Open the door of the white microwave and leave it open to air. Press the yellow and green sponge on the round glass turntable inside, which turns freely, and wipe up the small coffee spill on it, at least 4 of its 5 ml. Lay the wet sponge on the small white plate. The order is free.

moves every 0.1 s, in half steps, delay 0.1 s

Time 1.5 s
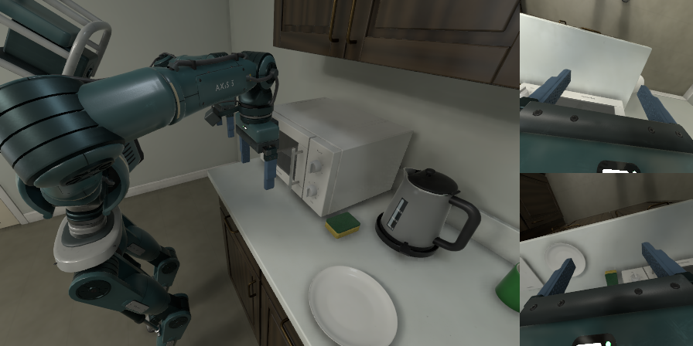C533 R500574360500600500455500589110e455523301 L470583446500600500453500588110e412540492

hold
R502500499
R508502494501498498500
R516504488502494494500
R528508479503488490500
R540512467502484486500e494516478
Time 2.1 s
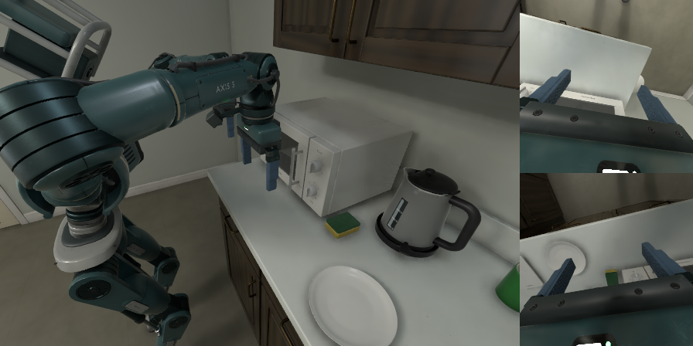C533 R501575359502600501453500588110e455524300 L470584446500600500453500588110e412540492

R551516458501480482500e491520473
R557518451500474477500e488528466
R563522442498470475500e489538462
R569528436495466472500e488544460
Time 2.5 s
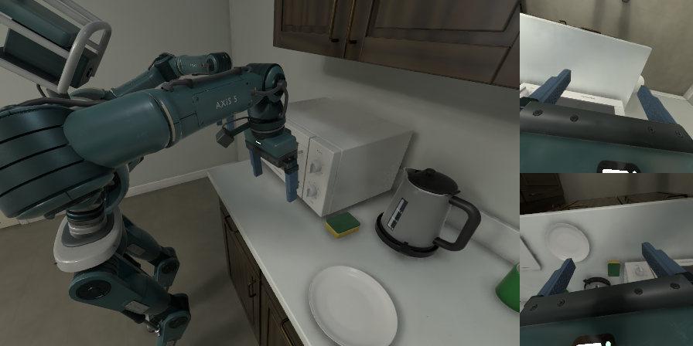C533 R511578351513599503441506581110e454528294 L470584446500600500453500588110e412540493

R572534430490460468500e490552458
R573538426484456467500e490558458
R573544426480452468500e491562463
R570552430473448468500e491570464
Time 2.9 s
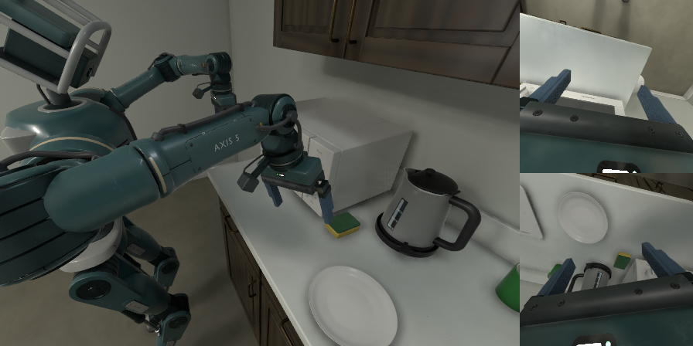C533 R525585337533594503424524560110e452539286 L470583446500600500453500588110e412539493

R568558437468444467500e494576469
R563560449463440467500
R558564462457438468500
R553566479452436469500e499584487
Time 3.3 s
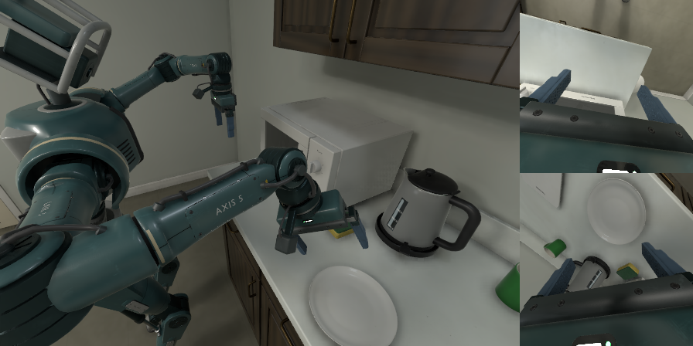C533 R539597325553585502416551519110e450554279 L470583446500600500453500588110e412540493

R551566497448434470500e503588495 Le500502500
R546564514446432469500e507590504
R539560533444434471500e510586511
R534554552444434469500e512580518
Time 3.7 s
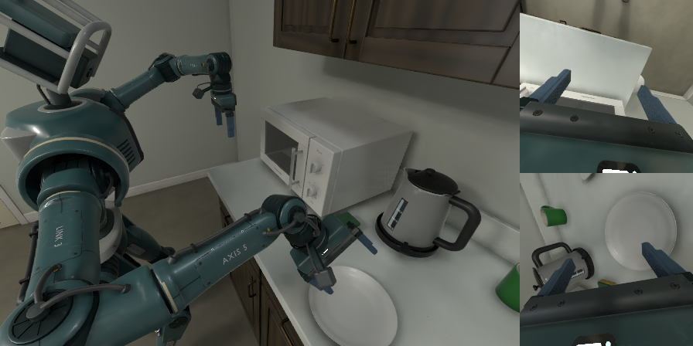C533 R550610323569572503434565461110e451572278 L470583446500600500453500588110e413540493

R528546567444436469500
R519542575446440469500
R515532583449444468500
R508524587452448469500e511554528
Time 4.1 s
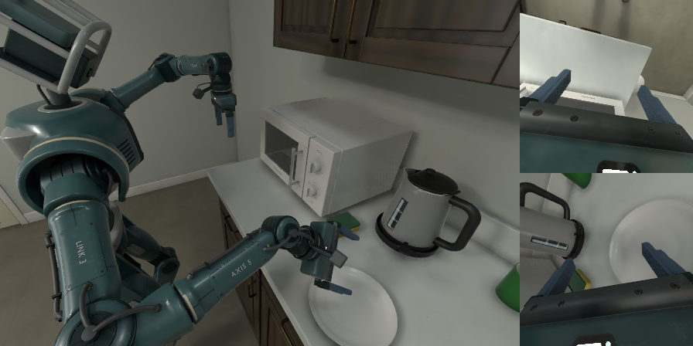C533 R556620337580558512476550416110e453588282 L470583446500600500453500588110e413540493

R504518586456452470500e511552530
R499514582462458471500e511544530
R497508574467464475500e510534525
R495504565473470478500e508526523
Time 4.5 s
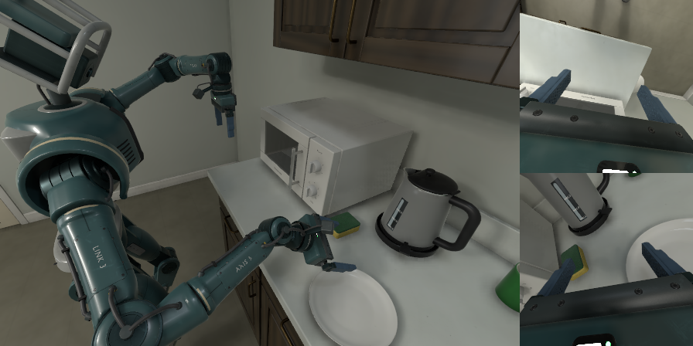C533 R557624355586546524516521404110e456598288 L470583446500600500453500588110e413540493

R495502550478476482500e507520519
R497502536485484488500
R496500522494492492500
R499498510499496498500
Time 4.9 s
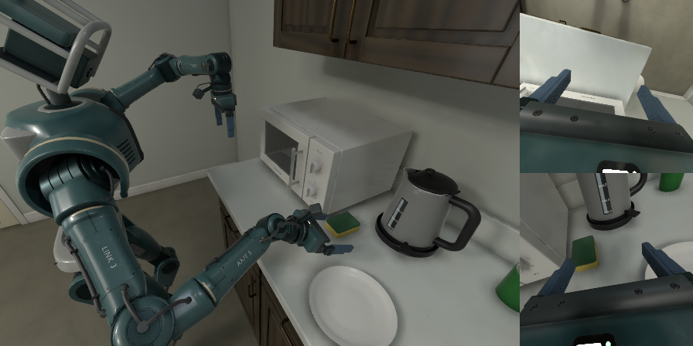C533 R556625366586539532535501406110e457603292 L470584446500600500453500588110e413540493

hold
hold
hold
R502508507500500500472
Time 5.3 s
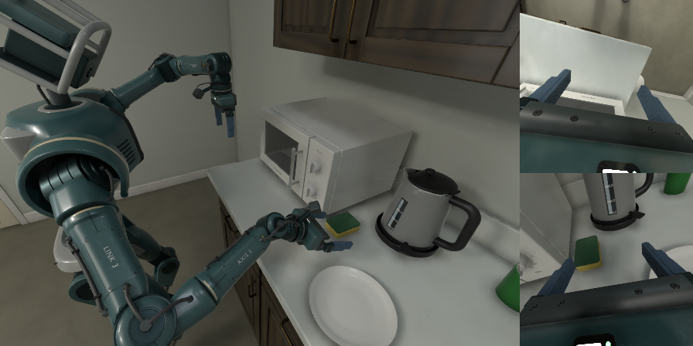C533 R556624367586538534536500407110e458603293 L470583446500600500453500588110e413540493

R504514518499500502500
R509526536499496504500
R514536549499494504500
R518540557499496504500
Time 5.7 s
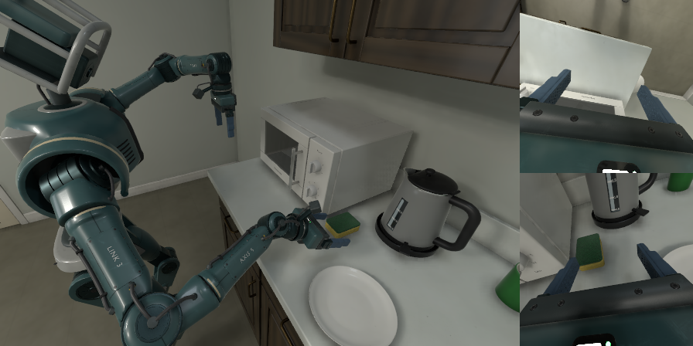C533 R557627371585539534537500407091e459605296 L470583446500600500453500588110e413540493

R521540553497496503500
R526536544
R529532532499498502500
R531526523
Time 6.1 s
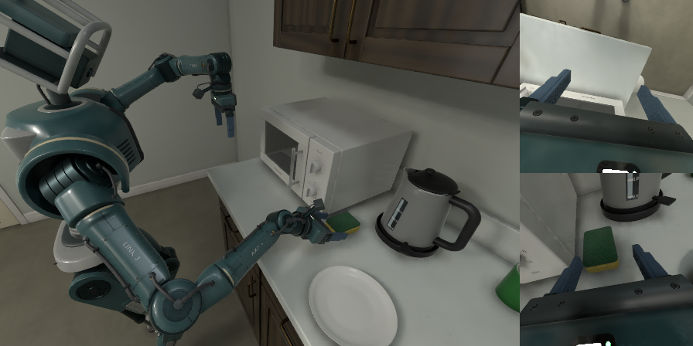C533 R561635382583542536540499408082e464611306 L470583446500600500453500588110e413540492

R531522516
R527520514
R524516511
R519510505
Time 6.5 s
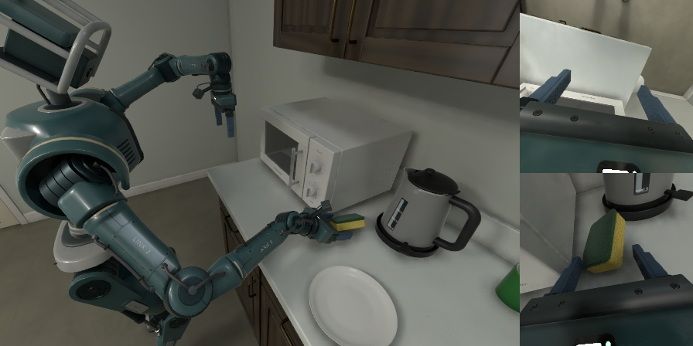C533 R568640386583542537541500409082e467613314 L470583446500600500453500588110e413540493

R511508505
hold
hold
hold
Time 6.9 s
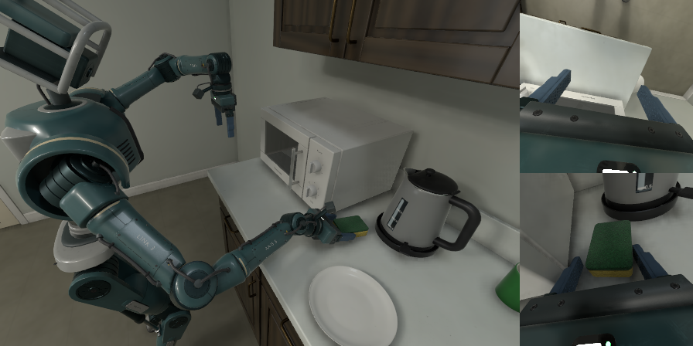C533 R570642387583542537541500409082e468613317 L470583446500600500453500588110e413540493

R504500499500502500500
R511500499500506500500
R519500499500508500500
R521500497500510500500
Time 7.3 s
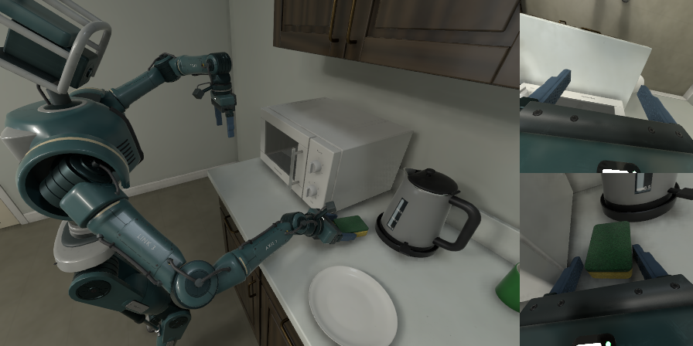C533 R571642387583542536540500408082e469613318 L470583446500600500453500588110e413540493

R519500497500508500500
R515500500500506500500
R509500498500504500500
R502500501
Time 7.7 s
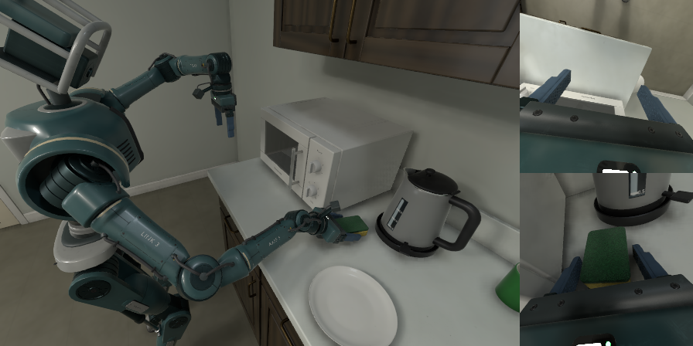C533 R575642387585542531534500406082e470614322 L470583446500600500453500588110e413540493

hold
hold
R500500500500500500468
hold
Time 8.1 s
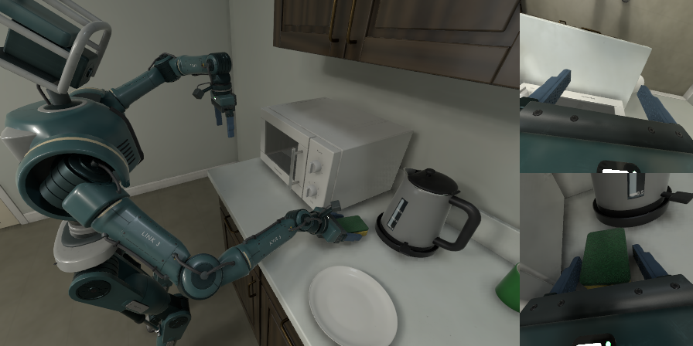C533 R576642387586542530533500406082e470614322 L470583446500600500453500588110e413540493

hold
hold
hold
hold
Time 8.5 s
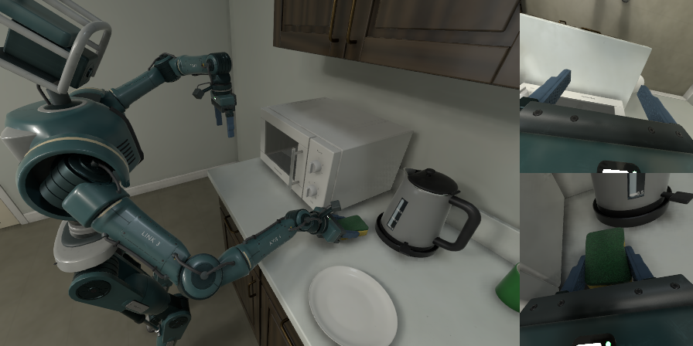C533 R576641387586542530533500406054e470614322 L470583446500600500453500588110e413540493

R500502500
hold
L500500500500498500500
L502502499499494502500
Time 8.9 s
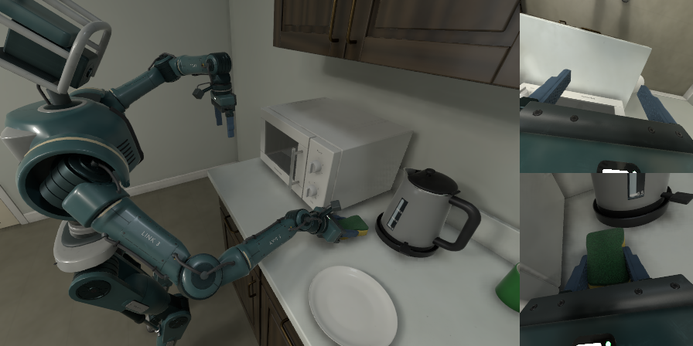C533 R576641387586542530533500406052e470614322 L470583446500600500453500588110e413540493

R500498500 L505502497499488502500
R500492500 L505504495497478503500
R493480496e497498489 L508504494497470503500
R477466492500498500500e491496473 L510506492497464505500
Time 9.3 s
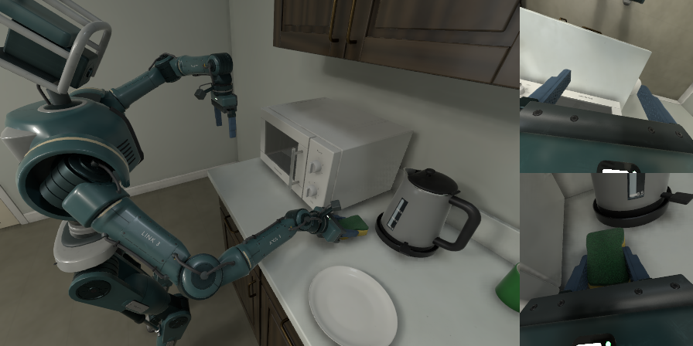C533 R576641387586542530533500406052e470614322 L470584445499600499446500584110e413540492

R456460486500496500500 L511506490497462505500
R433458480500492500500 L511508490495462505500
R413464477500490500500 L510508492495462505500
R400470478500488500500 L512508493493462504500
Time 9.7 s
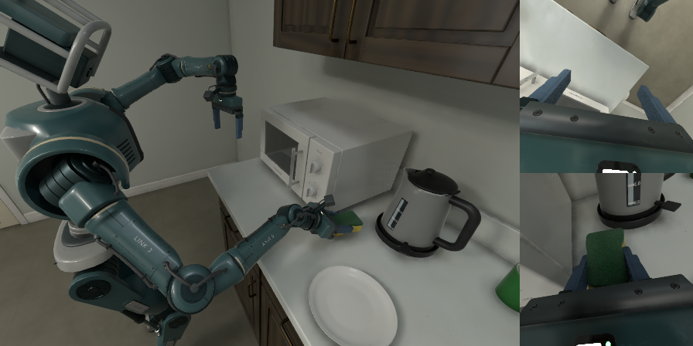C533 R567634384585542532536500407052e467612313 L473585444496600495426500567110e415540490

R399478482500488500500 L513506491493462502500
R407484485500488500500 L513506489493462502500
R426488491500490500500e468478450 L513508489493462502500
R450492495500492500500 L515508490493460502500
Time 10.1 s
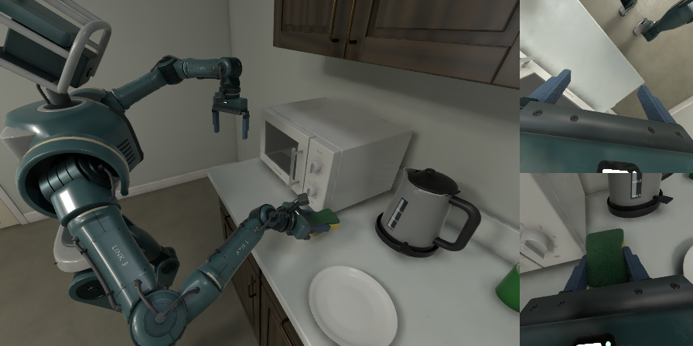C533 R547629380582542539543500410052e458606296 L475587442495599489410500544110e416541489

R471496499 L515508491493460502500
L515508491491462502500e501496498
L515508491491462502500e500498500
L517506490492462500500
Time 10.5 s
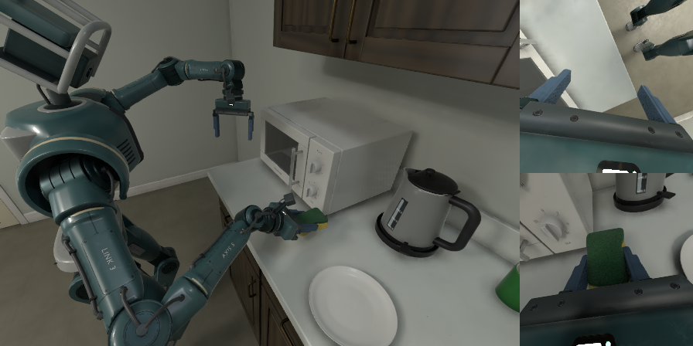C533 R540628379581542542546500411052e455604291 L478588440497599484402500520110e417542489

L518508488492462500500
L519508491492462500500
L519508491492462500500
L519508491490462497500
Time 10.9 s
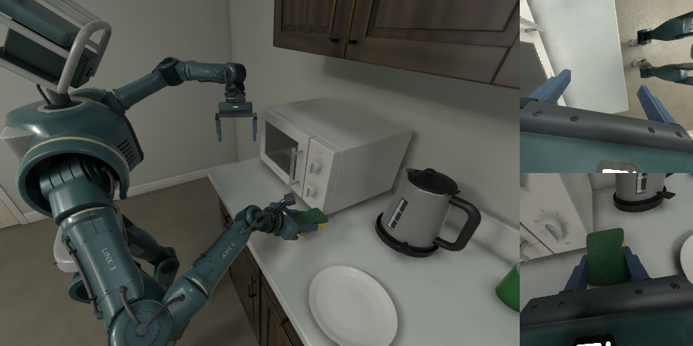C533 R540628379581542542546500411052e455604292 L482590438502597477401500489110e417543489

L520508489490462497500
L520508489491462495500
L520510489491462495500
L522510489491462495500
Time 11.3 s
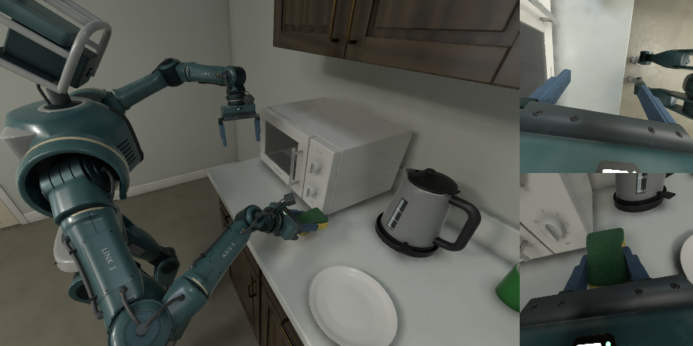C533 R540628379581542542546500411052e455604292 L486592435511596473407500462110e416543490

L523510490491462495500
L524510488491462494500
L523508490492464492500e497488497
L523510490492464492500
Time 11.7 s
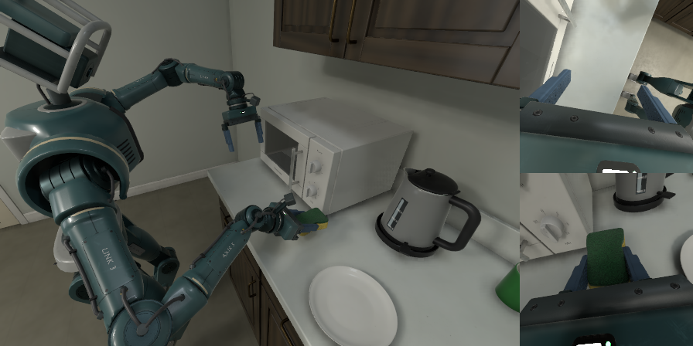C533 R540628379581542542546500411052e455604292 L490593434521593471419500441110e416543490

L526510488492462492500
L528512489492462492500
L530512489492464490500
L530512489493464488500
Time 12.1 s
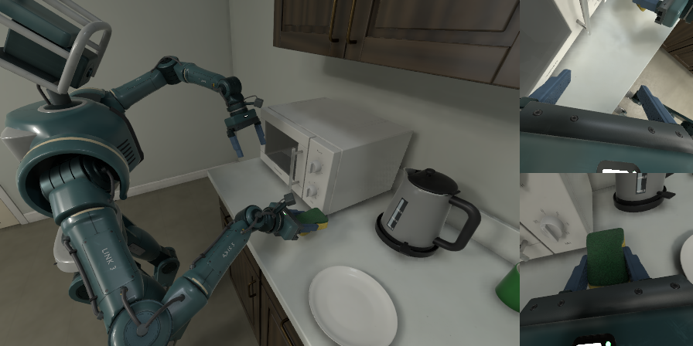C533 R540628379581542542546500411052e455604292 L496596431535590474441500420110e416541489

L530512487493464486500
L533514486493464486500
L537516485494464484500
L540516484493464481500
